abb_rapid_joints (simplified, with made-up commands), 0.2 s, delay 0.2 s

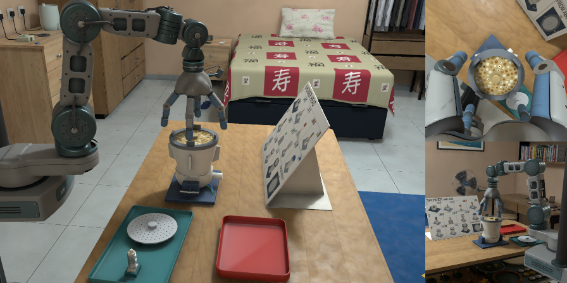R joints -2 -14 2 103 0 74 113, 546 98 219, 0 0 -100, -14 -99 0, 157, tips 0 -87 158, 88 0 158, 0 88 158, -88 0 158. Torso joints 590. Base. Camera 554 -1037 675, 4 91 -41, 100 -4 1
MoveAbsJ [-2.4,-13.6,2.4,103.0,0.5,74.5,113.5], v10, fine, tool0;
g_MoveTo 156.6;
Set_thumb [0.0,-87.4,157.7];
Set_index [88.1,0.0,157.8];
Set_middle [0.0,88.1,157.8];
Set_ring [-88.1,0.0,157.8];
Set_torso [590.4];
Set_base [0.0,0.0,0.0];

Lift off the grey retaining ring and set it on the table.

MoveAbsJ [-2.2,-13.4,3.4,107.1,-0.3,69.3,114.1], v100, fine, tool0;
g_MoveTo 136.6;
Set_thumb [0.0,-81.1,158.5];
Set_index [79.1,0.0,159.1];
Set_middle [0.0,79.1,159.1];
Set_ring [-79.1,0.0,159.1];
